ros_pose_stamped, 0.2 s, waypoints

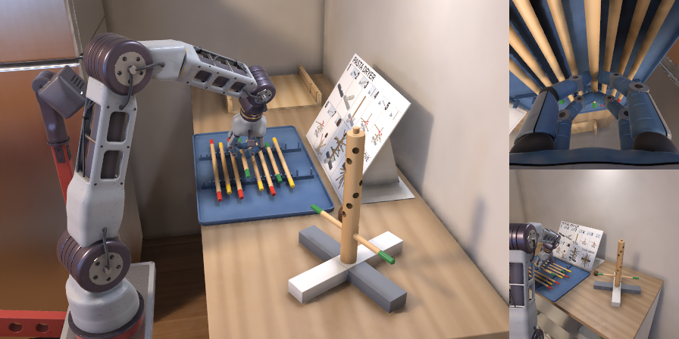R 686 366 60, -13 42 -90, -99 0 14, 5, tips 19 -10 144, 18 11 144, -18 5 145, -18 -5 145. Camera 568 -958 722, 10 87 -48, 99 -13 -4
pose: {position: {x: 0.6863, y: 0.3658, z: 0.0603}, orientation: {x: -0.679, y: 0.699, z: 0.202, w: 0.103}}
gripper: {position: 0.0047}
thumb: {thumb_x: 0.0186, thumb_y: -0.0099, thumb_z: 0.1445}
index: {index_x: 0.0184, index_y: 0.0108, index_z: 0.1445}
middle: {middle_x: -0.0184, middle_y: 0.0051, middle_z: 0.1450}
ring: {ring_x: -0.0184, ring_y: -0.0047, ring_z: 0.1451}

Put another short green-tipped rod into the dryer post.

pose: {position: {x: 0.6856, y: 0.3651, z: 0.0613}, orientation: {x: -0.679, y: 0.698, z: 0.202, w: 0.103}}
gripper: {position: 0.0000}
thumb: {thumb_x: 0.0187, thumb_y: 0.0081, thumb_z: 0.1355}
index: {index_x: 0.0184, index_y: -0.0153, index_z: 0.1304}
middle: {middle_x: -0.0184, middle_y: -0.0220, middle_z: 0.1279}
ring: {ring_x: -0.0184, ring_y: 0.0224, ring_z: 0.1280}
